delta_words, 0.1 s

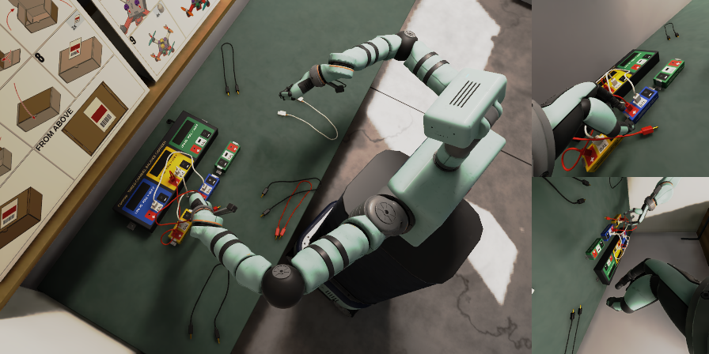R 149 1120 738, -47 77 44, -69 0 -73, 10, tips 12 23 105, 13 56 106, 6 36 62. L -84 1229 399, 25 94 22, 69 -2 -72, 14, tips 13 -21 104, 13 -58 105, 6 -37 62. Base. Camera 1333, 7 93 37, 100 -8 0

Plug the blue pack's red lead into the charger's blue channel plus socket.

R open 1t499500501i500500500m500500500 L left 1 down 8 near 7 tipaway 4 ccw 7 tipright 4 close 1t500500500i500500500m500500499 B500500500
